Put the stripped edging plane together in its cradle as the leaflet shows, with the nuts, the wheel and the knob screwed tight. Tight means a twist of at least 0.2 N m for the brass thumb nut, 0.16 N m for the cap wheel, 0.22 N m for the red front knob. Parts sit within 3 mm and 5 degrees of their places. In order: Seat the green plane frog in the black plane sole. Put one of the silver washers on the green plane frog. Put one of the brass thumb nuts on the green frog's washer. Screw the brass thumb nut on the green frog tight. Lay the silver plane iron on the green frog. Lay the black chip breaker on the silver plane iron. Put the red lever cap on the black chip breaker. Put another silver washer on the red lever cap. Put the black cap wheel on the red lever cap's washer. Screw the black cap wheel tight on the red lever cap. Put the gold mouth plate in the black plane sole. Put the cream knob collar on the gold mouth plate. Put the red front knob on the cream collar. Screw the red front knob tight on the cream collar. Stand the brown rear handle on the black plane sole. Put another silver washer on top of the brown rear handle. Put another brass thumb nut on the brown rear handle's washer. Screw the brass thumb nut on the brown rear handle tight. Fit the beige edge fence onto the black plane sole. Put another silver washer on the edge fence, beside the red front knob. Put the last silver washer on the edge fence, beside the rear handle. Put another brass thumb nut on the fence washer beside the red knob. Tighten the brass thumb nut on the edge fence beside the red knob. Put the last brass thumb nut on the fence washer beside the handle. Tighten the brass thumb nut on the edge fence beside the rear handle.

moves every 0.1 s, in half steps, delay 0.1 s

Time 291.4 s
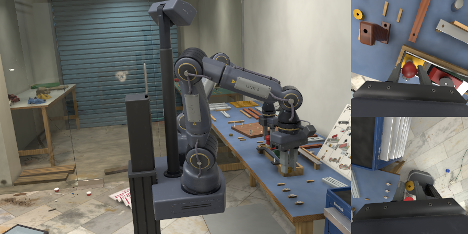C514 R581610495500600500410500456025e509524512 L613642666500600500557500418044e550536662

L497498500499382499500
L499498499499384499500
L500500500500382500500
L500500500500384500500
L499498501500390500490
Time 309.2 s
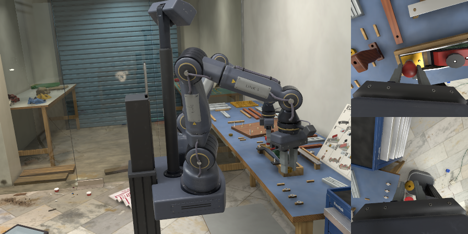C514 R581610495500600500410500456025e510524512 L613643666500600500458500409036e549539670

L500498500501618499500
L501498499501618499500
L501498499501616499500
L501498499500618500500
L499498499500620500500
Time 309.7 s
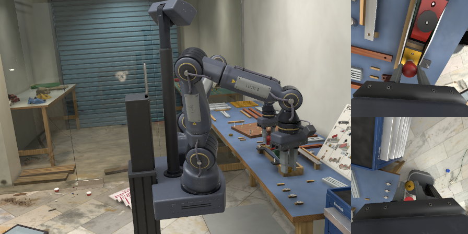C514 R581610495500600500410500456025e510524512 L613643666500600500400500500036e548542677

L499498499500618500500e496518531
L499498499500618500500
L499498499500618500500
L499498499500608500500
L499498499500570500500
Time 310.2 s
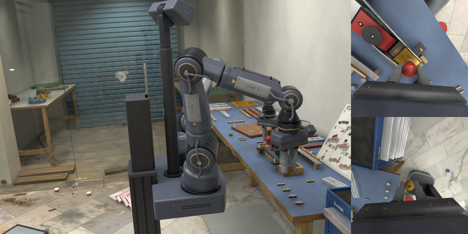C514 R581610495500600500410500456025e509524512 L613643666500600500440500580036e547546684

L497498500500528500500
hold
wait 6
L497498500500498500514
L497498500500490500507
L497498500500452500500
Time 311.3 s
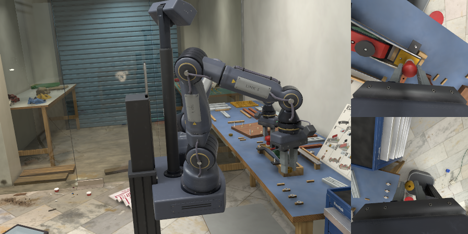C514 R581610495500600500410500456025e509524512 L613643666500600500449500586036e547546684

L497498500500410500500
L497498500500386500500
L497498500499382499500
L497498500499384499500
L497498500500384500500
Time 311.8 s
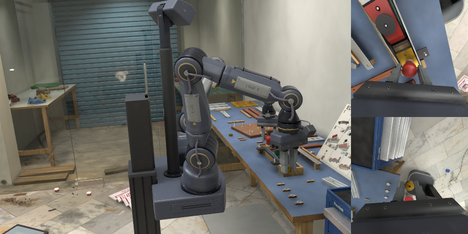C514 R581610495500600500410500456025e509524512 L613643666500600500402500520043e547542679

L499498499500384500500
L500498500500382500500
L500498500500382500500
L499498499499382499500
L497498500499384499500
